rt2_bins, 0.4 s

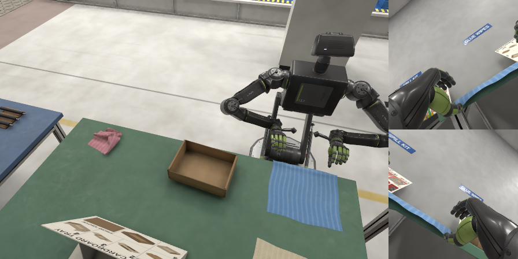R 444 -126 19, 94 9 -34, 34 3 94, 50, tips 15 14 125, 21 79 126, 4 79 126, -12 80 122, -27 82 109. L 443 119 19, 93 -13 -35, -35 5 -94, 50, tips 15 -14 125, 21 -79 126, 4 -79 125, -13 -79 122, -28 -82 109. Base. Camera 1296 -306 1014, -65 -21 -73, -29 96 -2

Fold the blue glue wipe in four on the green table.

0 125 128 117 128 113 128 122 128 128 128 128 128 128 128 128 128 128 128 128 128 128 128 126 127 117 126 113 127 121 128 128 128 128 128 128 128 128 128 128 128 128 128 128 128 128 128 128
